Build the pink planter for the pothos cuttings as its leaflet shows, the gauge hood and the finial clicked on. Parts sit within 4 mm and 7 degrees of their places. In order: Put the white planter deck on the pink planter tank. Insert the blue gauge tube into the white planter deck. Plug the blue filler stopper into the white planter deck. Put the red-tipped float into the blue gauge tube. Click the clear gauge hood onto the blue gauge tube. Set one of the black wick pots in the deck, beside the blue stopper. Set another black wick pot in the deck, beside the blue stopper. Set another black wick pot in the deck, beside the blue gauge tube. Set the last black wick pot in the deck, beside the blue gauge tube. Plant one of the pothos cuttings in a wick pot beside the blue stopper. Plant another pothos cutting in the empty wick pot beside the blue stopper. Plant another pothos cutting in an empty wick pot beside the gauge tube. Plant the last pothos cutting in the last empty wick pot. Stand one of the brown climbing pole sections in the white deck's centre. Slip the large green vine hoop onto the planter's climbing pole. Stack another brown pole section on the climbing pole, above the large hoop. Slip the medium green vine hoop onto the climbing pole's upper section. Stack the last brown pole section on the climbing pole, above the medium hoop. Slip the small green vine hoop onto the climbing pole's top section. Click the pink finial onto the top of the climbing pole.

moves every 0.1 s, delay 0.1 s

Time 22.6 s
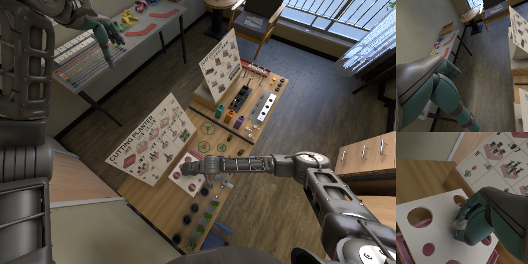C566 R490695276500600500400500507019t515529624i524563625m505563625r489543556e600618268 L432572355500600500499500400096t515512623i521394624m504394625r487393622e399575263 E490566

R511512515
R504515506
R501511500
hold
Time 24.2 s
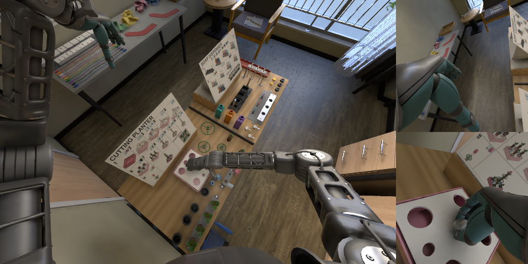C566 R493704280499600501400499505019t515529624i524563625m505563625r489543556e599618269 L432573355500600500499500400096t515512623i521394624m504394625r487393622e399575263 E490566

R500504500
R500505500
R500504500
R500500500
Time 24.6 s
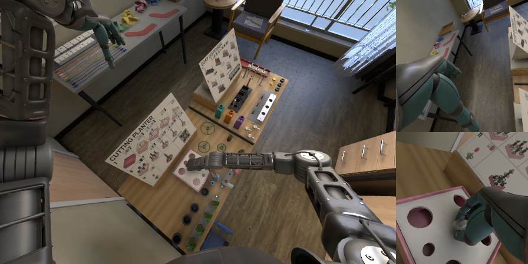C566 R493706280499600501400498505019t515529624i524563625m505563625r489543556e598619269 L432573355500600500499500400096t515512623i521394624m504394625r487393622e399575263 E490566

hold
hold
R500500501
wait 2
R500499500t502527490i497485495m500488495
Rt500511497i499494498m500495498
Rt500499500i500501500m500501500
R500499500t500497500i500503500m500502500
Rt500496500i500504500m500504500
R500497500t500487500i500514500m500514500r500499503
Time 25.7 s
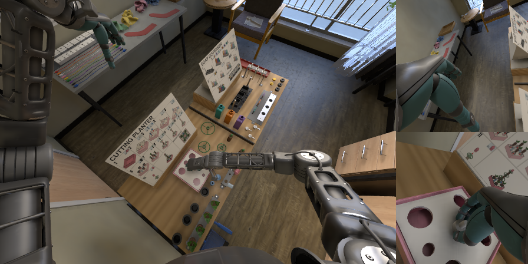C566 R493705280498600501400498505023t515527624i524565626m505565625r489543556e598619269 L432572355500600500499500400096t515512623i521394624m504394625r487393622e399575263 E490566

R500491500m501513500r500499505
R500483500t500492500r500499505
R501474501500501500500m501502500r500499505
R501469500500502500500i499500500r501499505
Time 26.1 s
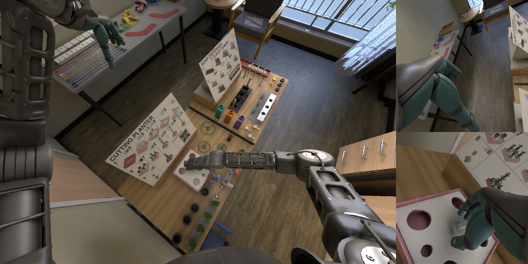C566 R493700280498600501400498505049t515515624i524579626m506579625r489541562e601616269 L432572355500600500499500400096t515512623i521394624m504394625r487393622e399575263 E490566

R504473497500504499500
R508481494500506499500
R516490487499509500500
R524495481499512500500
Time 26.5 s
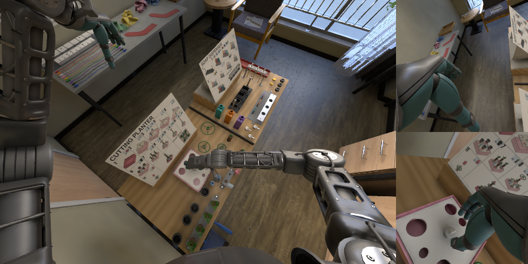C566 R495690279499600501401499511049t515514624i523579626m506579625r490540566e605615267 L432572355500600500499500400096t515512623i521394624m504394625r487393622e399576263 E490566

R529499476500514499500
R531500475500516500500
R532501474500516500500
R531502475500516499500
